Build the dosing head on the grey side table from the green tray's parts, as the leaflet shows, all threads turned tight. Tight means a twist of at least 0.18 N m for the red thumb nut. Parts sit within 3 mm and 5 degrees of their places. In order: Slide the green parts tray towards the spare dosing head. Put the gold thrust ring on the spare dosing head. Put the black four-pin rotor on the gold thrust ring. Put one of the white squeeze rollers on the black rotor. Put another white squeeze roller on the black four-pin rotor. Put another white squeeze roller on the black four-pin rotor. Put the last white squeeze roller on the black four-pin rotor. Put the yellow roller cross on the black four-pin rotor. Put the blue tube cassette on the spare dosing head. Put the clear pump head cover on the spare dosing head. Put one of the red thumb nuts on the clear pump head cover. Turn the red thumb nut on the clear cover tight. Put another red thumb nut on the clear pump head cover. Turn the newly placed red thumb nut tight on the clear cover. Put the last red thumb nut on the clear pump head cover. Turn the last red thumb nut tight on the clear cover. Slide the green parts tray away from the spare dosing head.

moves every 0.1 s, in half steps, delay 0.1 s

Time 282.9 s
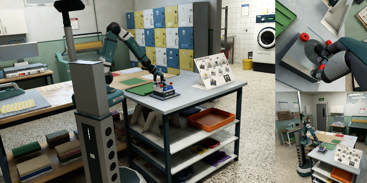C516 R535622705501600500589499546023t517530624i524565625m508570626e459504661

R518502442500514502500
R530500476500508500500t499499500m499494498
R540500512500500500500i498492499m500499500
R520500530500494500500
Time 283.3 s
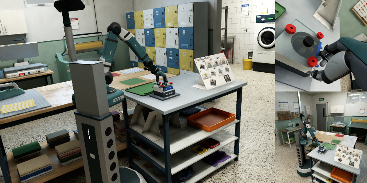C516 R540622698500600500592500539022t515529624i524567625m506564625e460504659

R486500532500490500500i500499500
R476498538500490500500t504502500m500501500
R480500542500490500500t509502500
R472502528500492500500t511506500
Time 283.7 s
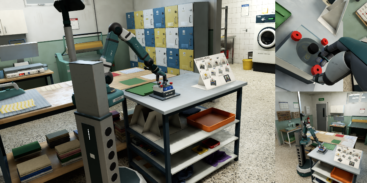C516 R539622705499600500589501545028t507522625i524565625m506565625e462505661

R462500502t509509499
R482498474502504500500t502504500
R512498458500512500500t498500500
R522502446500514500500m500496499
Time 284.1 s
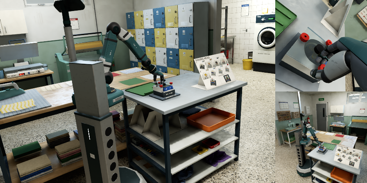C516 R535622704500600500589500546023t518530624i524565625m507570627e459504661

R518502444500514500500m499492498
R530500476
R540502512498500500500i498492499m500499500
R520502530498494500500i499495499
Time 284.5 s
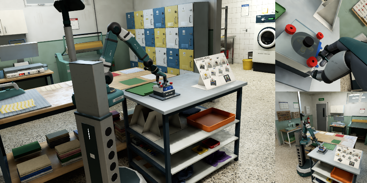C516 R540622698500600501592500539022t516529624i524567626m506564625e460504659

R486500534500492500500i500499500m500501500
R476498538500490500500i500501500m500501500
R486500542500490500500t509503500
R496500532t511506500
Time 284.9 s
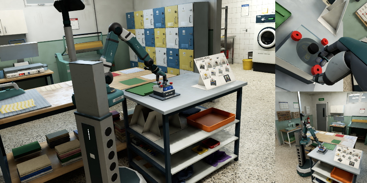C516 R539622704500600500589501545028t507522625i523565625m506565625e462505661

Rt509510499
Rt505508499
Rt499502499i501502500
R502500502t497499500i501502500
